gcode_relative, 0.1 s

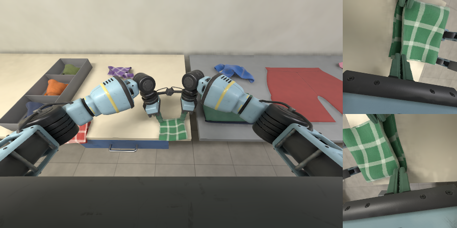R 524 -57 826, -22 15 -97, 98 1 -22, 2. L 511 55 829, -19 -25 -95, -98 -1 20, 2. Base. Head 0 54. Camera 163 0 1351, 59 0 -81, 0 -100 0

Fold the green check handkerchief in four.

T1 G91 G1 X-1.2 Y0.7 Z-2.0 A0.0 B0.0 C0.0 S0.0
T2 G91 G1 X0.2 Y0.1 Z-1.7 A0.0 B0.0 C0.0 S0.0
